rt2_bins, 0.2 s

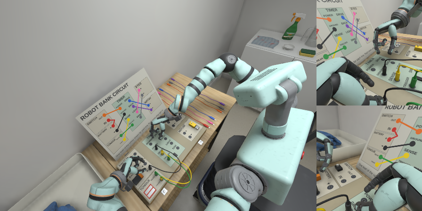R 488 248 940, -31 58 -75, 87 49 2, 12, tips 13 22 105, 13 56 106, 5 37 62. L 441 384 938, -38 -56 -73, -83 57 0, 11, tips 13 -23 105, 13 -56 105, 6 -36 62. Base. Camera 221 446 1568, 48 -43 -77, -74 -67 -9

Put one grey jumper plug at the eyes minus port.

0 140 108 150 117 111 139 219 128 128 128 128 128 128 128 128 128 131 126 148 127 130 121 219 128 128 128 128 128 128 128 128 128 128 128 128
